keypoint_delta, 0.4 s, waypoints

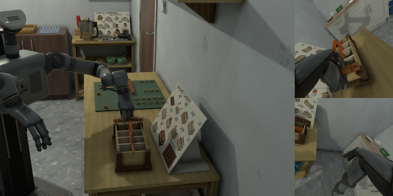R -386 606 996, 0 100 0, 87 0 -49, 96, tips 17 -13 122, 29 106 123, 6 107 125, -18 107 121. L -97 766 1447, 2 100 -2, -38 2 92, 9, tips 17 -28 107, 25 -63 109, 6 -45 63, -13 -42 57. Base. Camera 879, 1 40 92, 100 -2 0

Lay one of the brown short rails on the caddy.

R500500500 L500518501503500493496500510t501494498i499507497m500500500r500500500 B500500500
